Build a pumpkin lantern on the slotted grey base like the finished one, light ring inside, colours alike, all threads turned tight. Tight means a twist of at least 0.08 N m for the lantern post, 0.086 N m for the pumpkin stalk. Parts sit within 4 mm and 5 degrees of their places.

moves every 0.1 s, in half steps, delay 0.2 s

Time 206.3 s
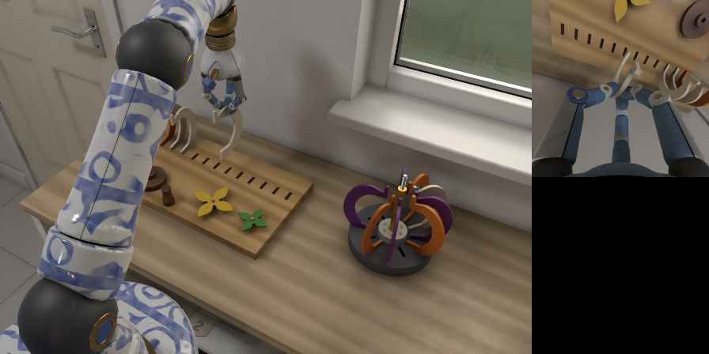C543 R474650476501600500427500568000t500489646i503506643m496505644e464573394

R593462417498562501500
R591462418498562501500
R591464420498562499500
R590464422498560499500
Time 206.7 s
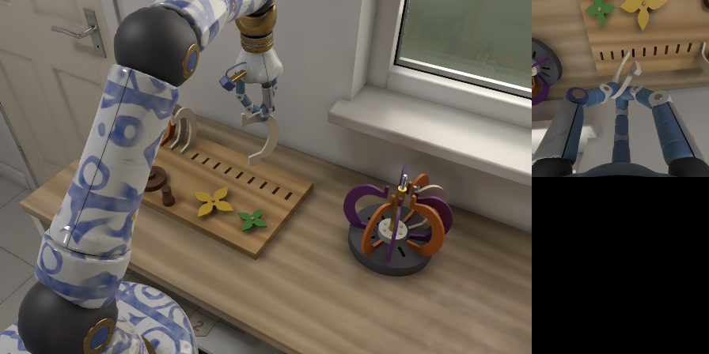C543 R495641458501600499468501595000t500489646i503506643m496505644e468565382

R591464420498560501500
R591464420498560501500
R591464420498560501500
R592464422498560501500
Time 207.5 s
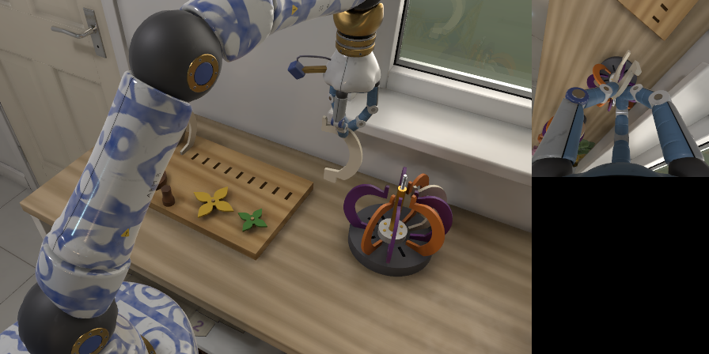C543 R531627427499600497548503588000t500489646i503506643m496505644e477561369

R590468422498560501500
R584482430498556501500
R577504441498552501500
R558542463500542500500
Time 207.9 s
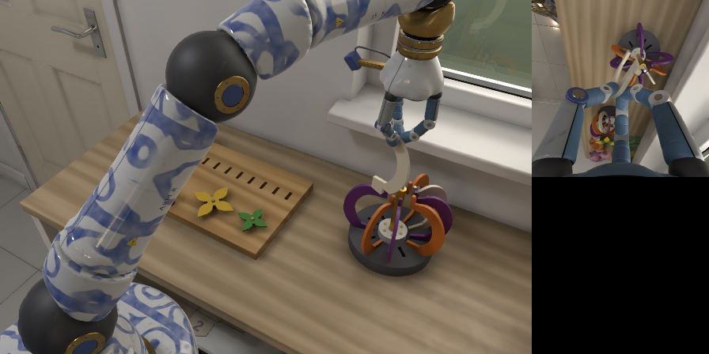C543 R550620411496600497581505559000t500489646i503506643m496505644e487566367

R539576485500530500500
R518598505500516500500
R504606520
R495610526
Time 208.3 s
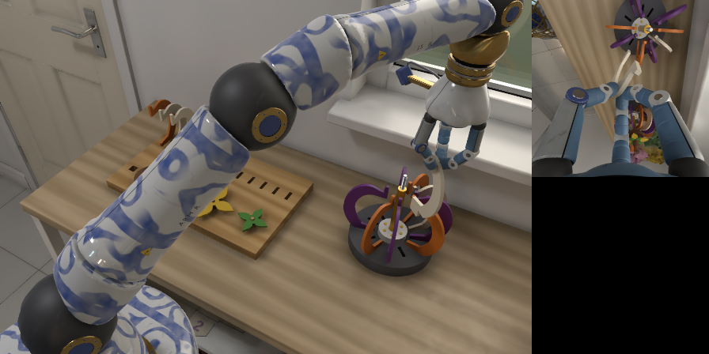C543 R565626400494600498596506526000t500489646i503506643m496505644e496574366

R495606524t500520489
R495584518
R496558509
R499530502
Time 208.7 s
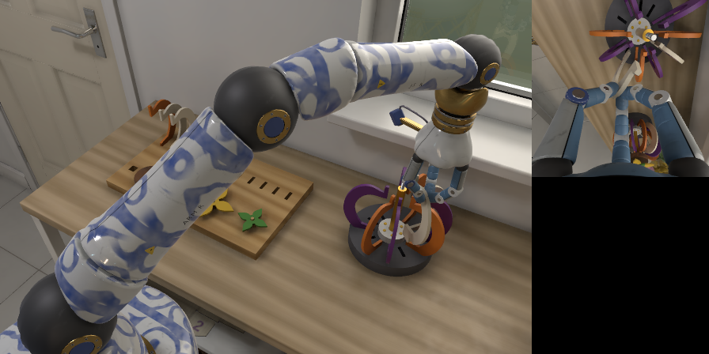C543 R565647404494600498597507523000t500489646i503506643m496505644e497577369

hold
hold
R500498500
hold
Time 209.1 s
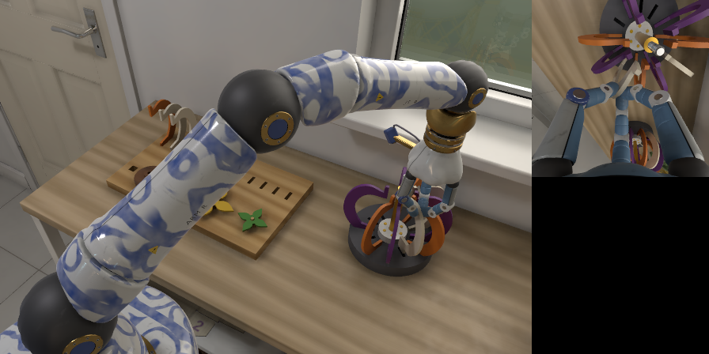C543 R564657406494600498597506523000t500489646i503506643m496505644e497578370

hold
R500500500500498500500
R501504498500496500500
R503510497500496500500
R501512498
R501510498
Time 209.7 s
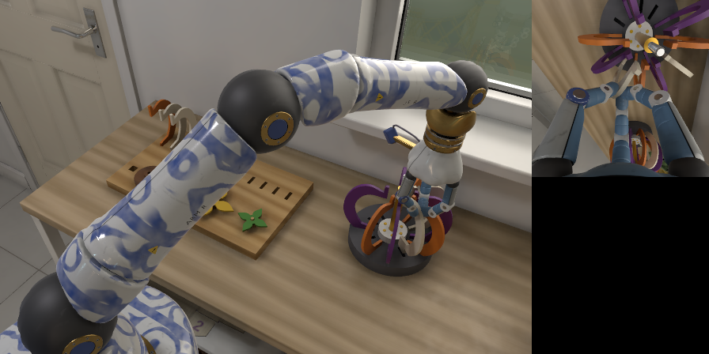C543 R565658406494600498597506525000t500489646i503506643m496505644e497579370

R499510498
R500510500
R500510500
R501510502498498501500
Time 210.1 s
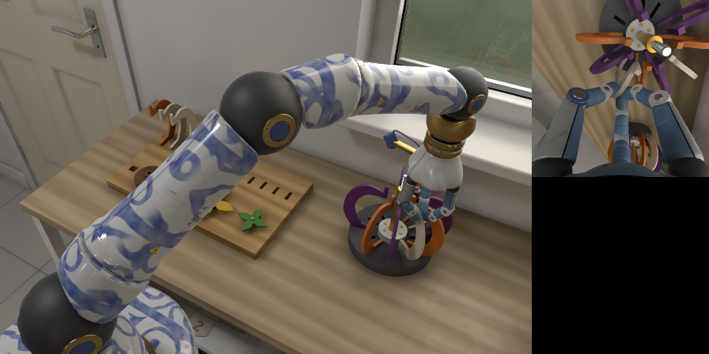C543 R565660405494600498596506526000t500489646i503506643m496505644e498579370

R501512502
R501510504498500501500
R501508504496500501500
R501506502
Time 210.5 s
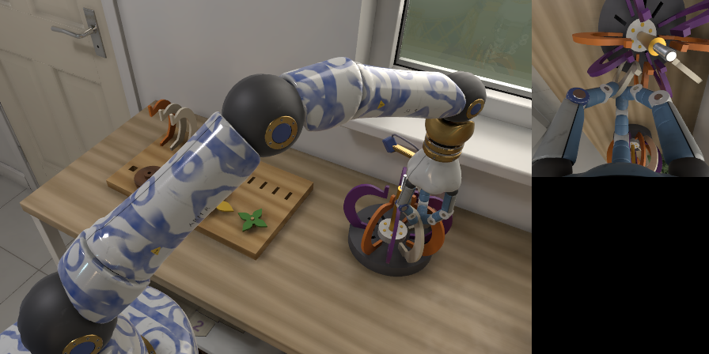C543 R565662405494600497596506526000t500489646i503506643m496505644e498581371

hold
R500500500
R500500500
hold
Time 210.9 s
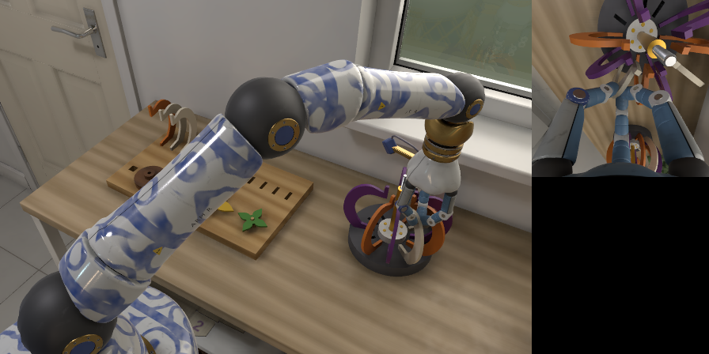C543 R565663406494600495596507526000t500489646i503506643m496505644e499582372

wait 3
R500500500502502499500t500514492i488490491m514490490
Rt500504498i496497498m504497498
Rt500499500i501500500m499500500
Rt500499500i501501500m499500500
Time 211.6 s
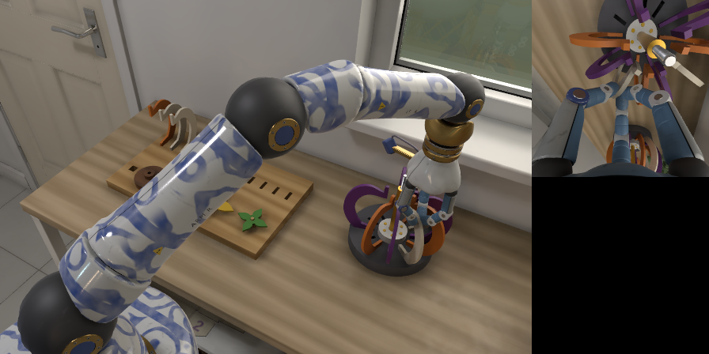C543 R565663406494600495596507526000t500489646i503506643m496505644e499582372

Rt500499500i502501500m498501500
R499500498t500498499i502501499m499501499
R499496498t500494500i506502501m494503500
R500488500t500492500i509503502m492503501
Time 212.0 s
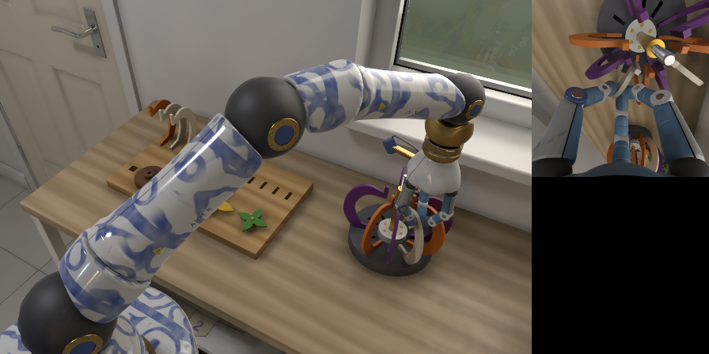C543 R565663406494600496596507526005t500487647i505507644m493507645e499582372

R500476500t500495501i509502503m492502502
R498464501t500498500i507501502
R498448501m497501501
R500438500i503501501m498501501
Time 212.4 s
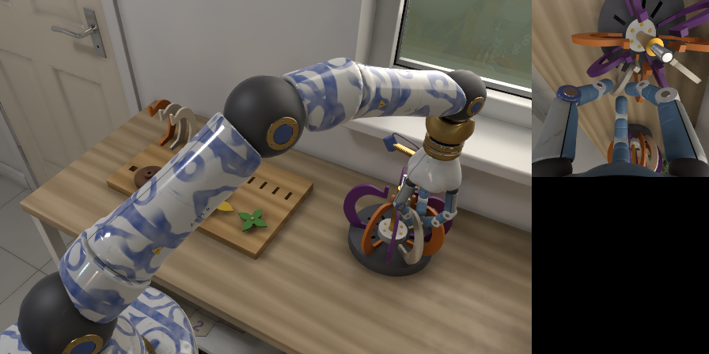C543 R565661406494600496596507526019t500480647i513509645m486509645e498581371

R500444500
R500458500
R500478500m499500500
hold
